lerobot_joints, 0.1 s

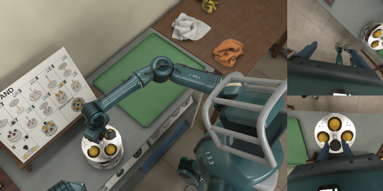R joints 99 4 -100 61 103 -86 -114, 543 11 199, 1 1 -100, 18 98 1, 40. L joints 112 52 -97 86 103 -101 35, 495 308 303, 0 0 -100, 0 -100 0, 110. Torso joints 398. Base. Camera 232 401 1292, 15 -49 -86, -96 -28 -1
{"right_j1.pos": 99.4, "right_j2.pos": 3.6, "right_j3.pos": -100.0, "right_j4.pos": 60.7, "right_j5.pos": 102.9, "right_j6.pos": -85.9, "right_j7.pos": -113.7, "right_grip.pos": 36, "left_j1.pos": 112.1, "left_j2.pos": 51.8, "left_j3.pos": -97.1, "left_j4.pos": 86.4, "left_j5.pos": 103.0, "left_j6.pos": -101.1, "left_j7.pos": 35.0, "left_grip.pos": 100, "t1.pos": 398.0, "forward.pos": 0.0, "left.pos": 0.0, "turn_left.pos": 0.0}

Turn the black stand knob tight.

{"right_j1.pos": 98.7, "right_j2.pos": 3.6, "right_j3.pos": -98.8, "right_j4.pos": 60.4, "right_j5.pos": 101.7, "right_j6.pos": -86.7, "right_j7.pos": -140.7, "right_grip.pos": 36, "left_j1.pos": 112.1, "left_j2.pos": 51.8, "left_j3.pos": -97.1, "left_j4.pos": 86.4, "left_j5.pos": 103.0, "left_j6.pos": -101.1, "left_j7.pos": 35.0, "left_grip.pos": 100, "t1.pos": 398.1, "forward.pos": 0.0, "left.pos": 0.0, "turn_left.pos": 0.0}
